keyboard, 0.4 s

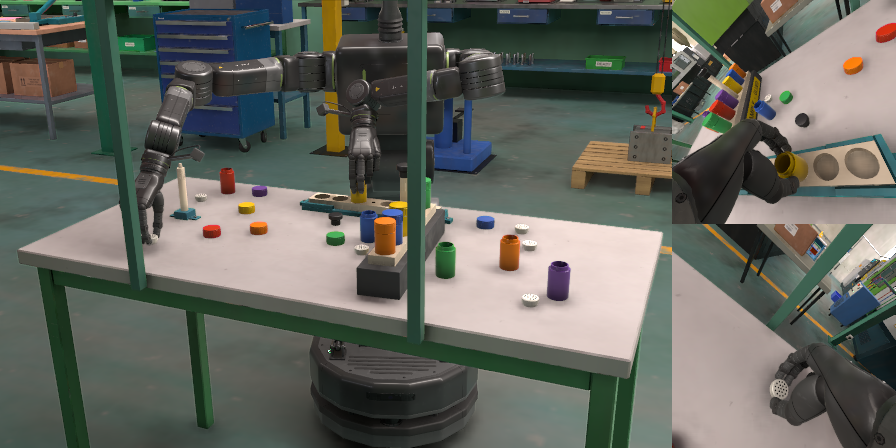R -427 603 1642, 0 100 0, -40 0 -92, 24, tips 15 24 124, 24 63 125, 6 63 125, -10 40 63, -21 39 57. L 37 564 1852, 0 100 0, 6 0 100, 35, tips 15 -20 125, 24 -69 126, 6 -71 126, -10 -43 56, -22 -42 51. Base. Camera 632, -1 34 94, 100 3 0

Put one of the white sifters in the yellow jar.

R> d57 r34 w26 x15 thumb 0 2 -1 index 0 -3 -1 middle 0 -1 -1 ring 0 0 -3 little -1 0 -2 L> r7 w1 z23 thumb 0 12 0 index 0 -15 0 middle 0 -13 0 ring 0 2 4 little 0 1 3
